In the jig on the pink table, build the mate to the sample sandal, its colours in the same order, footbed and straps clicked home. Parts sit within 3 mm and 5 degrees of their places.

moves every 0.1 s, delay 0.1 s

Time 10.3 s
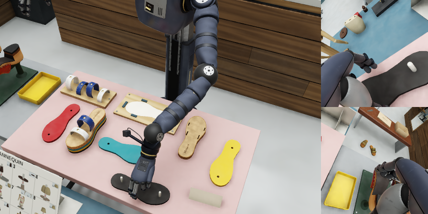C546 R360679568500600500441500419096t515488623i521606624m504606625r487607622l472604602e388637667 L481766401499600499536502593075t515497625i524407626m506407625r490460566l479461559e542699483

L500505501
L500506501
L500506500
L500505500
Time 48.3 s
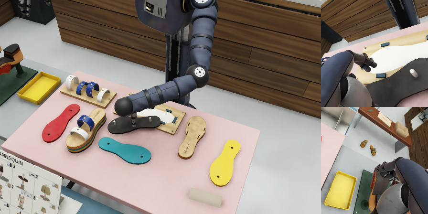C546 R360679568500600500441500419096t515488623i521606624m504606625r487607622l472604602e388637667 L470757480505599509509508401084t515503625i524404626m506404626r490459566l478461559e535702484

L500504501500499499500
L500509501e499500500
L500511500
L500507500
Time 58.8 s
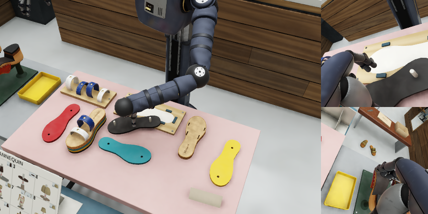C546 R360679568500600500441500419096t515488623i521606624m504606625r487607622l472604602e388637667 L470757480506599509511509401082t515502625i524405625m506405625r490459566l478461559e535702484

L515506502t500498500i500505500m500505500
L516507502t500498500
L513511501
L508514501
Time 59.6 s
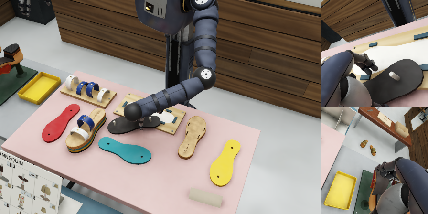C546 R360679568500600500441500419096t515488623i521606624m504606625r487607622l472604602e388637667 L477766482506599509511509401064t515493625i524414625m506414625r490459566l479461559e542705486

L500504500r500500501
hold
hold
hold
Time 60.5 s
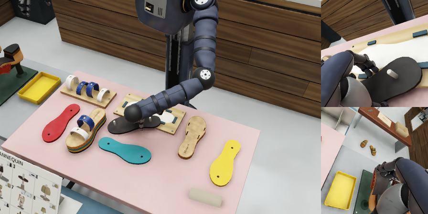C546 R360679568500600500441500419096t515488623i521606624m504606625r487607622l472604602e388637667 L477767482506599509511509401057t515490624i524418625m506418625r490460566l478461560e541706486

Lt500496500i500499500m500505500
Lt500496500i500502500m500502500
Lt501487499i499507500m500505499r500500497l501500498
Lt501478497i499511499m500509498
Lt502477496i499511498m500511497r500500497l501500497
Lt502476496i499513498m500513497r500500497l501500497
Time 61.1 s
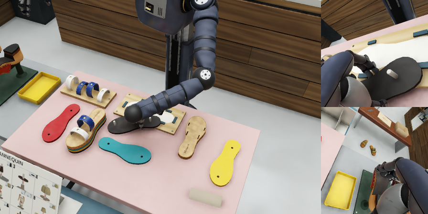C546 R360679568500600500441500419096t515488623i521606624m504606625r487607622l472604602e388637667 L477768482506599509511509401049t515485624i524420625m506421625r490460564l479461558e541706486

Li499513498r500500497
Lr500500497l500500498
Lr500500497l500500498
hold
L500497501r500499497l500499498
L500493501
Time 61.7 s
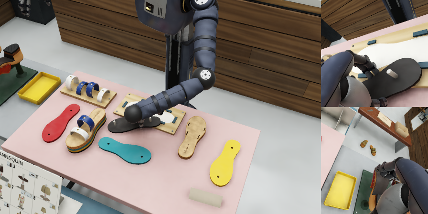C546 R360679568500600500441500419096t515488623i521606624m504606625r487607622l472604602e388637667 L477768482506599509511509401044t515483624i524423625m507424625r490460559l479460554e541706486

L500489500
L500487500r500499499l500499498
L501487500t501478495i499513498m499513497
L501488499
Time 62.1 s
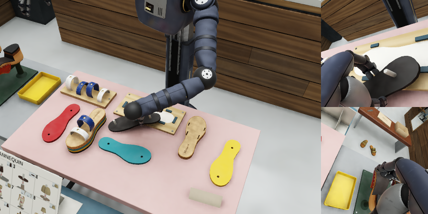C546 R360679568500600500441500419096t515488623i521606624m504606625r487607622l472604602e388637667 L477763482506599509512509401041t516481624i524424625m507425625r490459557l478459552e542705485

Lt501478495r499499499
L499497500
hold
hold
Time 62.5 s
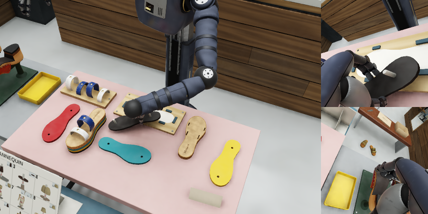C546 R360679568500600500441500419096t515488623i521606624m504606625r487607622l472604602e388637667 L477761482506599509511509401039t515481624i524426625m506427625r490458556l478459551e543704485

L500492500
L502483501500501501500t501478495m500508498r500499500e504491495
L507472506499506502500
L514468512498511504500
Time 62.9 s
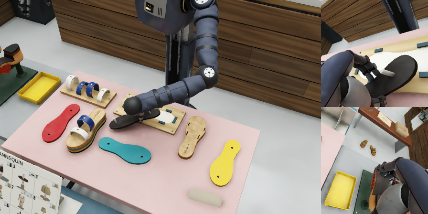C546 R360679568500600500441500419096t515488623i521606624m504606625r487607622l472604602e388637667 L478756482505599509510509401037t515479624i524426625m506428625r490457556l478459551e544702484

L522479520498518508500t502483495i499511498m500509497
L528497524498523510500t501492498i500507499m500507498
L528512524498523510500t498513505i501495502m501498503r500503510l501502509
L517512515499514506500t498512506i501497503m500498504
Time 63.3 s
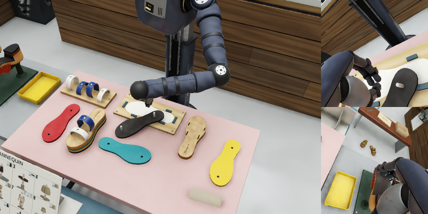C546 R360679568500600500441500419096t515488623i521606624m504606625r487607622l472604602e388637667 L487749491495600505481503402000t517455619i523441623m506441621r490457557l478459551e554699483

Lt498508504m500499503
L500500500501501500500t500498501i500503500m500504500l500500502
Lt500495500i500505500m500505500
Lt500495500i500505500m500505500
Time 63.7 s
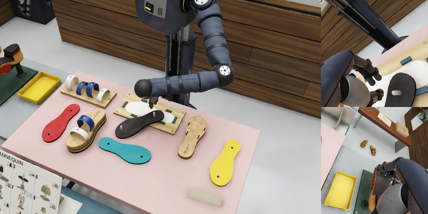C546 R360679568500600500441500419096t515488623i521606624m504606625r487607622l472604602e388637667 L490752493491600505472503404011t515465624i523438625m506440625r490460566l479461560e559700485

Lt500496500i500504500m500505500
Lt500496500i500505500m500505500
Lt500505500i500497500m500496500
L499500500500499500500t500515500i500488500m500486500
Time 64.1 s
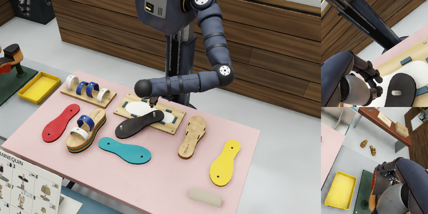C546 R360679568500600500441500419096t515488623i521606624m504606625r487607622l472604602e388637667 L490752493491599505472503404000t515460624i524444625m506446625r490460566l479461560e559700485

L499500499500497499500t500523500i500479500m500477500
L498500498500494498500t500526500i500475500m500474500
L496500496499491498500t500520500i500481500m500480500
L495500495499488497500t500512500
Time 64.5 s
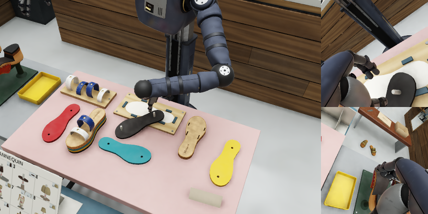C546 R360679568500600500441500419096t515488623i521606624m504606625r487607622l472604602e388637667 L489752493493600505479503402052t515486625i524419626m506419625r490460566l479461560e559700485

L494501494500485496500i500496500
L493502494501484496500
L492502493501483496500
L492503492500482496500
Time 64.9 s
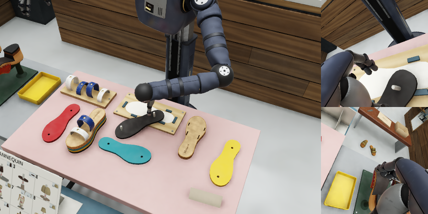C546 R360679568500600500441500419096t515488623i521606624m504606625r487607622l472604602e388637667 L487752490498600504501504400067t515494625i524413626m506412625r490460566l479461560e558701485

L493505492500482496500
L493507493501483496500
L493508494501484497500
L494510494501486497500
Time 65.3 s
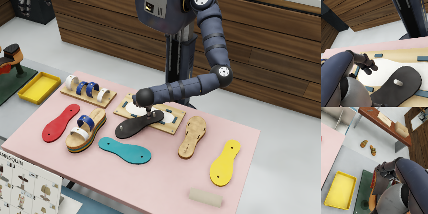C546 R360679568500600500441500419096t515488623i521606624m504606625r487607622l472604602e388637667 L483755487503600505527504404067t515494625i524413626m506412625r490460566l479461560e558702485

L495510494501488497500
L496510496501491498500
L498511497501493499500
L499512499
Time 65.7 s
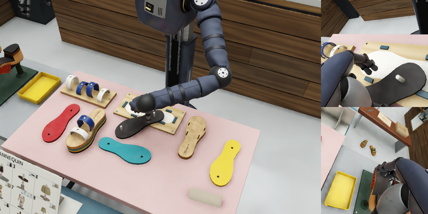C546 R360679568500600500441500419096t515488623i521606624m504606625r487607622l472604602e388637667 L481759484506599508543505410067t515494625i524413626m506412625r490460566l479461560e557704486

L499511500
L500511500
L501511500
L501510500e499500500
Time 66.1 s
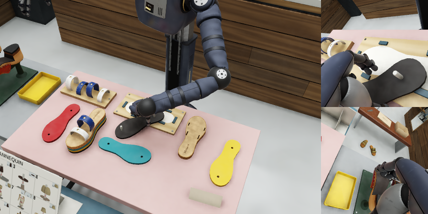C546 R360679568500600500441500419096t515488623i521606624m504606625r487607622l472604602e388637667 L481764484506599508545505411067t515494625i524413626m506412625r490460566l479461560e557706487

L500508500
hold
hold
L500500500
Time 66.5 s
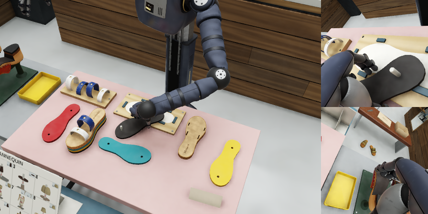C546 R360679568500600500441500419096t515488623i521606624m504606625r487607622l472604602e388637667 L481767484506599508545505411067t515494625i524413626m506412625r490460566l479461560e556706487

hold
Lt500497500i500502500m500503500
L500500500500499500500t500495500i500504500m500505500
L499501499i500504500m500505500
Lt500496500i500504500m500505500
Lt500496500i500504500m500505500
Lt500496500i500505500m500500499
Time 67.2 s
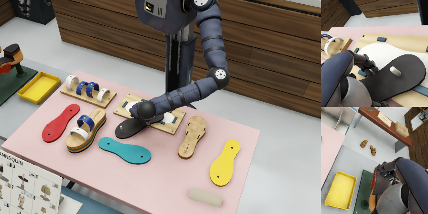C546 R360679568500600500441500419096t515488623i521606624m504606625r487607622l472604602e388637667 L481767484506599508546505411056t515489625i524417626m506418625r490460566l479461560e556706487

Lt500501500i500505500m500499500
Lt500500499i500500499m500501500
Lt500492499i500503499m500505499r500500499l500500499
Lt501481498i499507499m500509498r500500497l500500497
Lt502476496i499511499m500511497l501500497
